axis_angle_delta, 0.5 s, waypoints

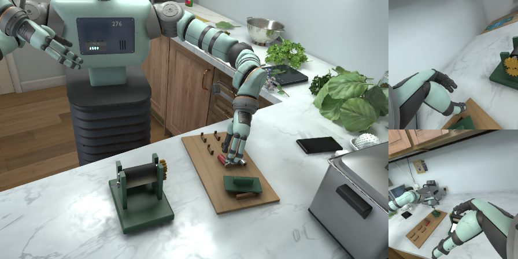R 427 -112 337, -17 80 -58, 98 16 -7, 81, tips 13 -10 103, 18 89 104, 3 90 105. L 649 220 145, 8 -30 -95, -96 23 -15, 36, tips 13 -15 105, 18 -64 106, 4 -64 105. Base. Camera 1148 -100 621, -75 33 -58, 34 94 10

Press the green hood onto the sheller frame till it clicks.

right position: 0.0 0.0 0.0
left position: 0.7 6.6 -5.5; rotation: -0.09 0.65 -0.75 7.5; gripper: 3.6; thumb: 0.0 0.0 0.0; index: 0.0 0.0 0.0; middle: 0.0 0.0 0.0
base: 0.0 0.0 0.0
